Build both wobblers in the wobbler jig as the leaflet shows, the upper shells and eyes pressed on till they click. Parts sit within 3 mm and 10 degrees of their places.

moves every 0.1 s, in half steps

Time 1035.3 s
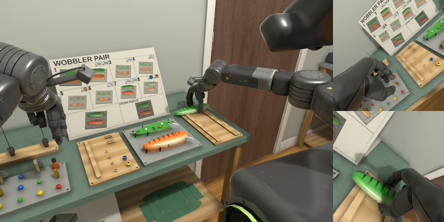C529 R531618474500600500453500588049t515514625i524578625m506578626r490540566l479539560e604566402 L435578361500600500535500406013t515467625i524439626m506440625r490460566l479461559e428558267

Rt501512498i500495499m500494498r500500497l500500497
Rt501516498i499493499m500492498l501500497
Rr500500497
Ri499493499m500492498r500500497l501501498
Rl501501498
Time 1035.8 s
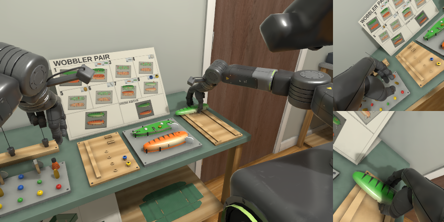C529 R531618474500600500453500588047t515516624i524578625m506578625r490540562l479539556e604566402 L435578361500600500535500406013t515467625i524439626m506440625r490460566l479461559e428558267

Rr500500497l500500498
Rr500500497l500500498
hold
R503496499r500501497l500501498
R503486499
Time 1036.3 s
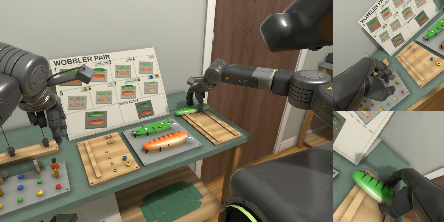C529 R531618474500600500453500588047t515516624i523577625m506578625r491540558l479540553e604566402 L435578361500600500535500406013t515467625i524439626m506440625r490460566l479461559e428558267

R501470498
R494448493r499501499l500501499
R484434482
R462440458499498502500
R441454437r500502499l500501499
